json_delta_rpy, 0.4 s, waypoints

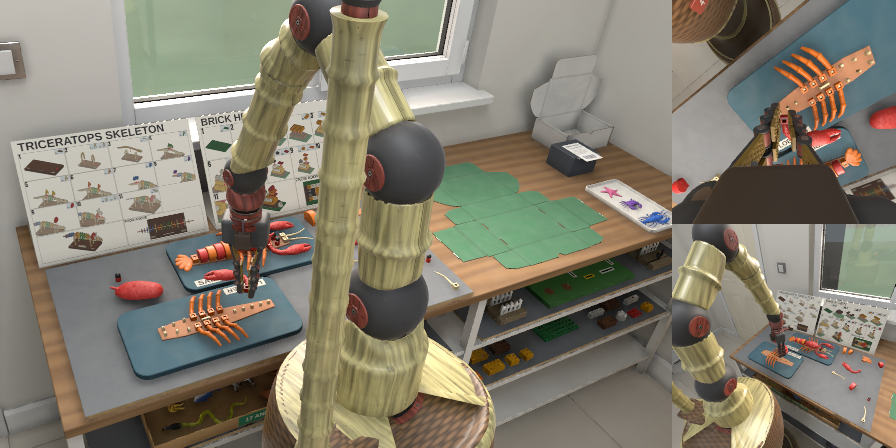R 438 -48 111, 0 -2 -100, 72 69 -2, 12. Base. Camera -407 604 1000, 56 -61 -56, -69 -72 9

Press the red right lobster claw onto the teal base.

{"arm": {"position": {"x": 49.1, "y": 115.6, "z": -2.0}, "rotation": {"roll": 1.1, "pitch": -0.2, "yaw": 27.3}, "grip": 0.00}, "base": {"forward": 0.2, "left": 0.1, "turn_left": 0.0}}
